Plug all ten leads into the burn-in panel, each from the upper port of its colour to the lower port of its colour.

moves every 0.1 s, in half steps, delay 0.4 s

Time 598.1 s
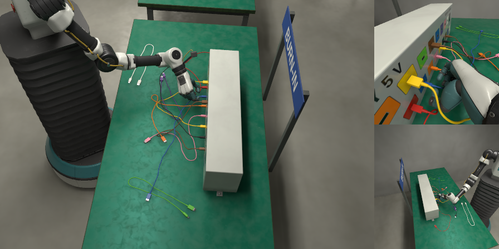C555 R521818516563578497495500400011t517528606i517566608m506543574r490540566l478539559e416768524

R521510499
R511504500
Rt500501500
hold
Rt500505500i500495500
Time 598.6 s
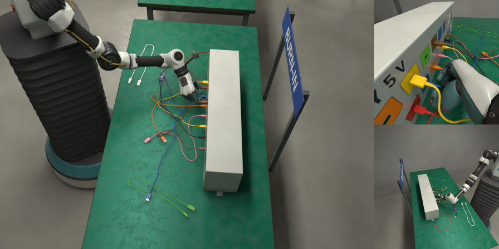C555 R523821516563578497495500400012t517528606i517566608m506543574r490540566l478539559e419765525

hold
Ri501495500
Rt500502500i501495500
Ri501495500
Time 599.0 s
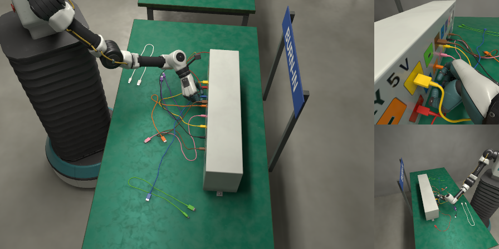C555 R525822515563578497495500400012t517528607i517566608m506543574r490540566l478539559e421764526

Rt500502500i500495500
Rt500503500i500495500
Ri500500499
Rt501504498i501494497
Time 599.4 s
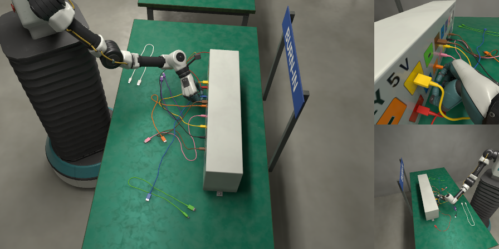C555 R525822515563578497495500400004t517533607i518560608m506543574r490540566l478539559e421764526

Rt502515491i503484490m500500497r500500498l501501498
Rt504523483i506476482r500500497
Rt504526480i506475479m500500497l501501497
Rt504527480i506475479m500500497r500500497
